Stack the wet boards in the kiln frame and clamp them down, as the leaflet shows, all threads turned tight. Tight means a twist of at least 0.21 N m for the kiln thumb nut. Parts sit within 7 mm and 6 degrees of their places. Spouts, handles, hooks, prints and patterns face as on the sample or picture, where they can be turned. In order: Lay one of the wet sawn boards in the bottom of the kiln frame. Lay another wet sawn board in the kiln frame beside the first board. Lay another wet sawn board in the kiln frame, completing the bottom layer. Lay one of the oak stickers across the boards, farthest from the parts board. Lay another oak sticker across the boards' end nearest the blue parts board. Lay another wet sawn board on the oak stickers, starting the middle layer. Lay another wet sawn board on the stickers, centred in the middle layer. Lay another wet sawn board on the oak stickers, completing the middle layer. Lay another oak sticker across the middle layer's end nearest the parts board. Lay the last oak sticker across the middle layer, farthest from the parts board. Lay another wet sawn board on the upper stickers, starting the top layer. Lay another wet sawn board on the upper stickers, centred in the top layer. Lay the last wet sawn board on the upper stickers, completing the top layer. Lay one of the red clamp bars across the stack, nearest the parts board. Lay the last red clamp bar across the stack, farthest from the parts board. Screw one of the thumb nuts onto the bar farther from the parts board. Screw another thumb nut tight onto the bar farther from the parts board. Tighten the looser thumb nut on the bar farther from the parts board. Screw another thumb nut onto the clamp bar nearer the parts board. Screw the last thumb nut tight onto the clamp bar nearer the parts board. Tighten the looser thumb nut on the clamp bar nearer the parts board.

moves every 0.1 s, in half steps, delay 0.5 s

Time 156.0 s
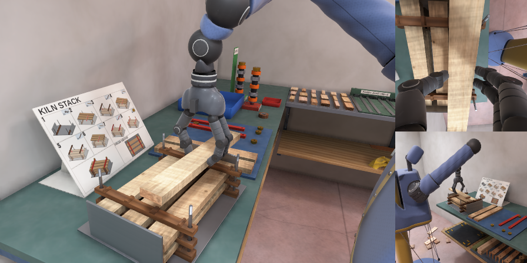C523 R505575399501600500587499451052t500462676i515537678m485537678e573451476

hold
hold
hold
R500500497
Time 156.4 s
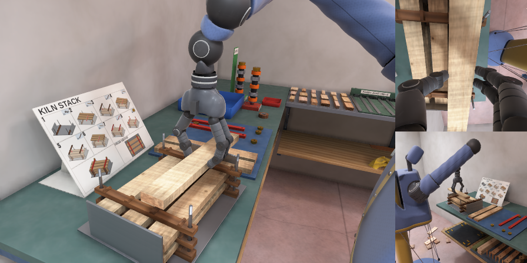C523 R505575398501600499587499451052t500462676i515537678m485537678e572451476

R500510497
R499528498
R499546498502498499500
R500556497
R499558496
R500544497e481530506
R503532497t500517496i500486497m500486497e488518505
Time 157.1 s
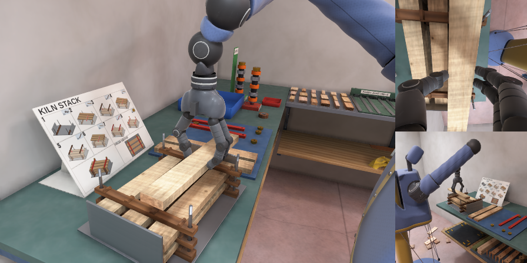C523 R505577398501600499587499451052t500462676i515537678m485537678e571453477

R503516497t500506499i500495499m500495499
Rt500499500i500501500m500501500
R499498498t500498500i500502500m500502500
Rt500497500i500503500m500503500
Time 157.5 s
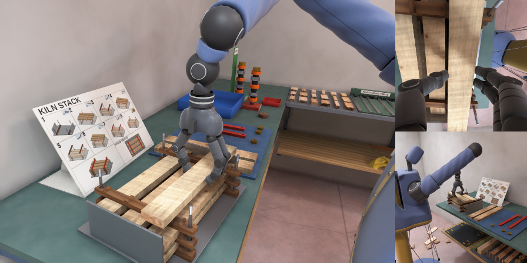C523 R504590398502600500588498452052t500462676i515537678m485537678e565460477

R497498497i500503500m500503500
R497498497
hold
Rt500499500
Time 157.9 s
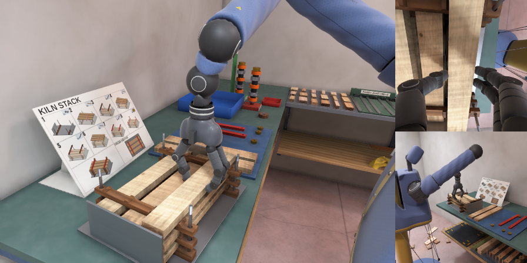C523 R505594398502600500588498452055t500461677i515538678m485538678e564461477

hold
Rt500499500
hold
R502494499
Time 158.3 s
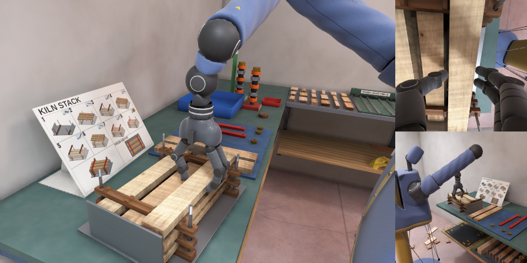C523 R504594398502600500588498452060t500458677i515541678m485541678e564462477

R501490502
R505482509500506500500
R511474522500512500500
R519472544500520500500
R526474564500526500500e559494550
R528480582500534500500e567498556
R527486593502538499500e571504561
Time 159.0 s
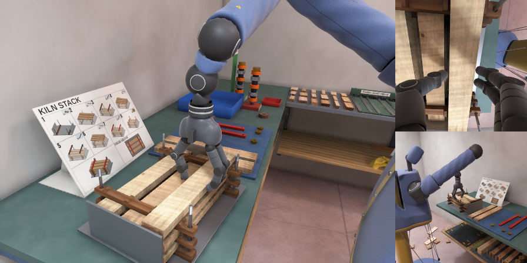C523 R504592399502600500588498452061t500457677i515541678m485541678e565461478

R522494600502540499500e569512559
R515498603503540500500e565516555
R509500606503540500500e561518550
R505500607502538499500e559520547
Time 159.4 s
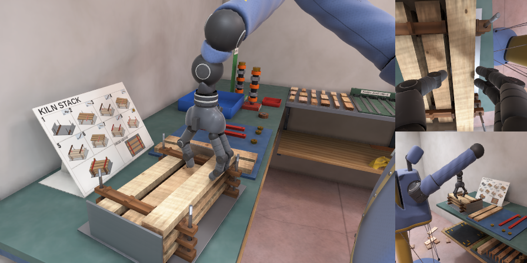C523 R509587410501600499578499438061t500457677i515541678m485541678e578459488

R504502610502540499500e556522544
R506502608503540500500e554522541
R506502605503540500500e551520535
R505502601503540500500e547518531
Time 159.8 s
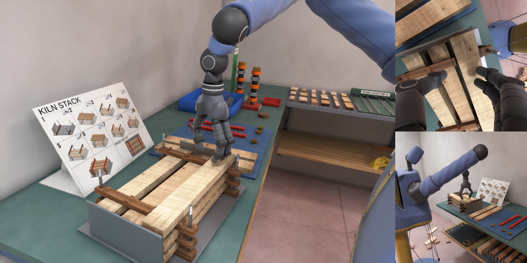C523 R512586433501600499557499418061t500457677i515541678m485541678e592462500

R507502594503540500500
R508502586503538500500
R510504579503538500500
R510504573503540500500
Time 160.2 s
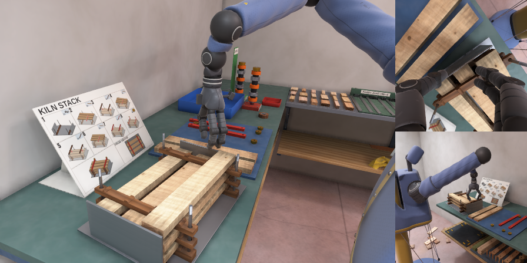C523 R513587457501600499530498405061t500457677i515541678m485541678e604466509

R511504567503538500500e527520519
R509504563500536500500e524516516
R507502552500530500500
R507502539503524500500
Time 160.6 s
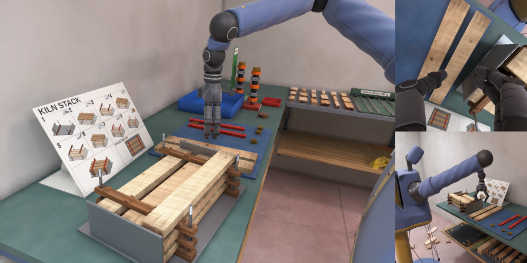C523 R515588477500600499501499400061t500457677i515541678m485541678e613470515

R504500523503514500500
R502498509503508500500
hold
R500498497500500500500
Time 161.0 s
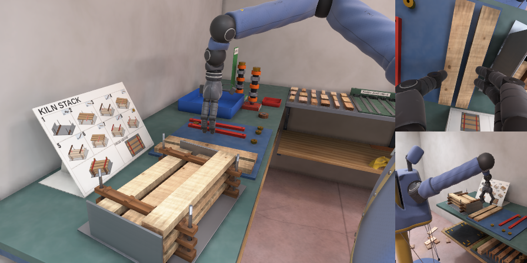C523 R516589492500600498473499404061t500457677i515541678m485541678e619474518

hold
hold
hold
hold
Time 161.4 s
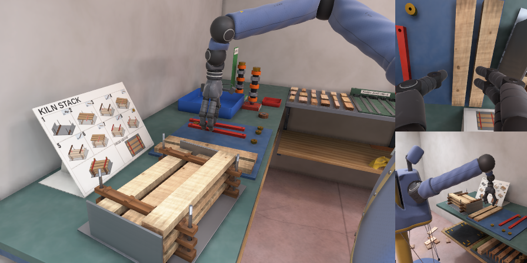C523 R517590497500600500464500407061t500457677i515541678m485541678e620474519

hold
R499502496t500498500i500502500m500502500
R499514496t500501500i500499500m500499500
R499536496500502500500t500504500i500497500m500497500
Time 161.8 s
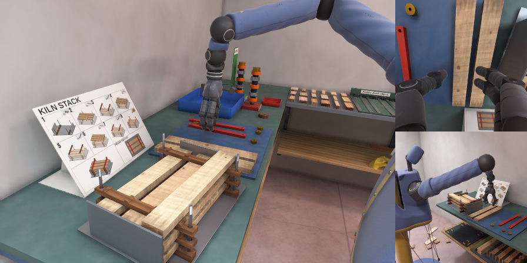C523 R517590497500600499464499407061t500457677i515541678m485541678e620475519

R500558494t500502500i500498500m500498500e484532509
R500570494t500506499i500495499m500495499
R499570496t500499500i500500501m500501500
R503562497i500501500m500501500
R503546497
R502524496i500501500
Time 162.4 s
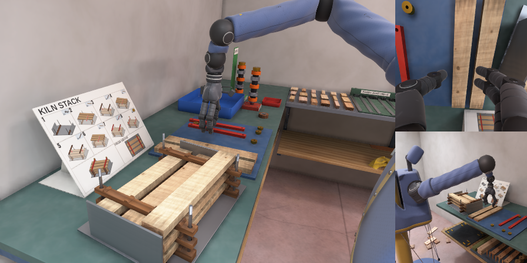C523 R517596497500600499463499407059t500459677i515541678m485540678e618479520

R500510497
hold
Rt500495500i500504500m500504500
R500496494m500505500
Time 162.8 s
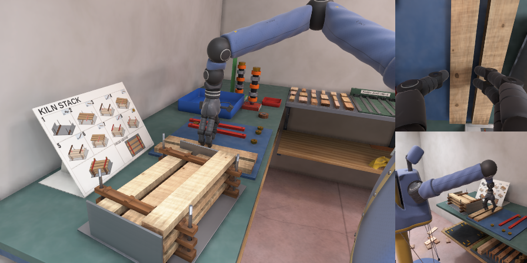C523 R517611497500600499463499407058t500459676i515540678m485540678e615486523

R499496493i500504500
R498496491t500498500
R498496491i500503500m500503500
Ri500503500
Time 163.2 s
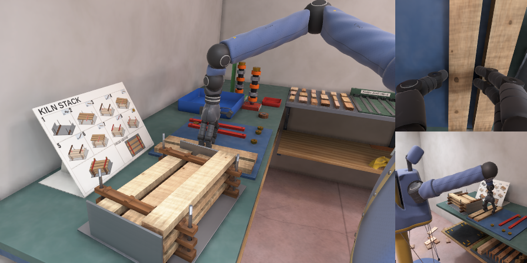C523 R517613497500600499463499407059t500459677i515541678m485540678e615487523

R499498496i500503500m500503501
Ri500503500
hold
hold
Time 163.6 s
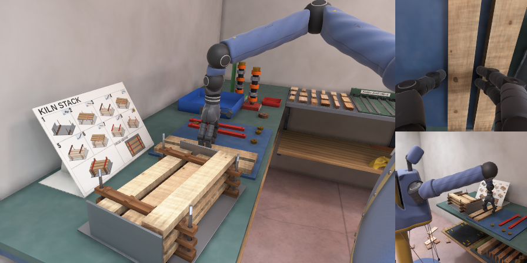C523 R517613496500600499463499407067t500454676i515543678m485543678e615487523

hold
hold
Rm500501500
hold
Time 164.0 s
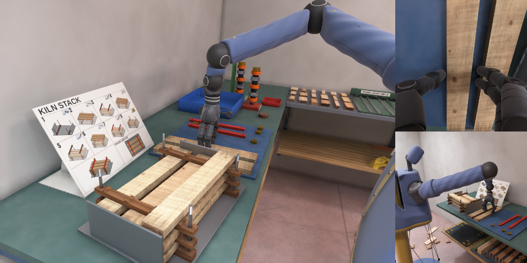C523 R516613495500600499463499407069t500454676i515545678m485545678e615487523

hold
R502498499t500502500i500499500m500498499
R503496500t500509499i500493500m500493499
R503496503t500517497i500487498m500486498
R501498502t500522495i500483497m500483497e499498498
R502502499t500494501i500502501m500503501
R500506497t500487502
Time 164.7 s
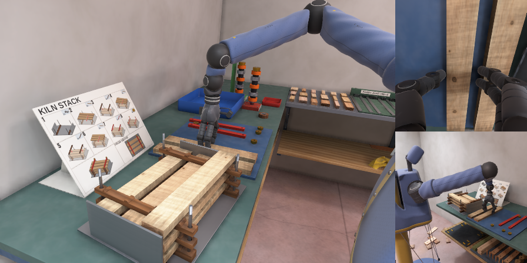C523 R516613495500600499463499407070t500454676i515546678m485546678e615487523

R500512497t500481503i500511502m500511502
R500510497t500496501i500496500m500497500
R500504497t500499500i500495500m500495500
Rt500501500
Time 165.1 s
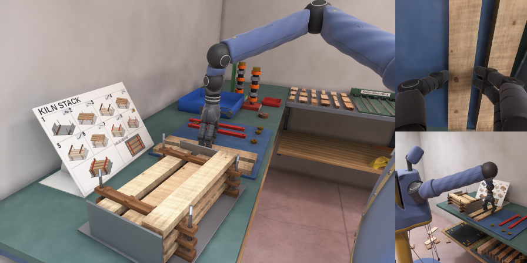C523 R517613496500600499463499407042t500469674i515534676m485534676e615486522

Rt500501500i500499500m500499500
R500498497t500509499i500494499m500494499
Rt500518497i500487497m500488497
Rt500523495i500482496m500483496
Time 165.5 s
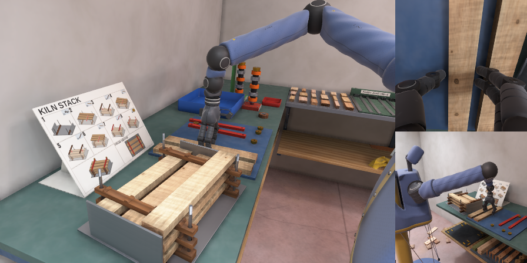C523 R517615496500600499463499407064t500454677i515541678m485541678e614488523

R500496497t500520495i500484496
R500492497t500522494i500481496m500481496
R499486496
R496472493501498502500
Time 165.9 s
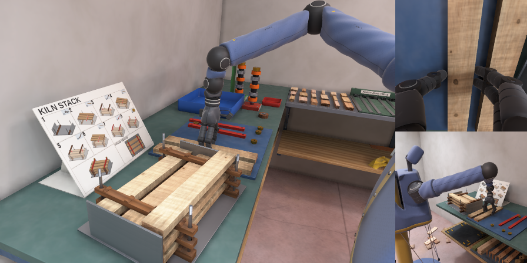C523 R517616496500600499463499407054t500460676i515536678m485536678e614488523

R494456487500492500500t500523494
R486436475502486499500
R479426463502478499500e480456477
R470422452500472500500e475450471
R466422445500466500500e470452468
